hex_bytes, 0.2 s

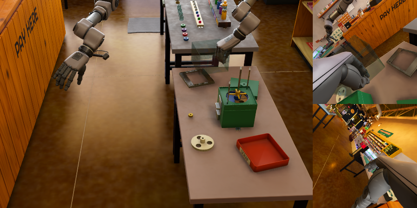R -362 895 1397, -36 90 -24, -35 -37 -86, 96, tips 15 -12 123, 26 105 124, 5 106 125, -16 106 122, -40 102 103. L 319 949 1701, 0 100 0, 100 0 6, 0, tips 15 -42 124, 21 -54 126, 5 -52 124, -11 -50 122, -29 -50 110. Base. Camera 1179, 0 58 81, 100 1 0

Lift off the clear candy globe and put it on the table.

80080080080080080000080080080080080080080080080080080080080080080088F7A3A3B7FF80679BFFF7FE80D80C80080080080080080080180C7F8800800800800800800
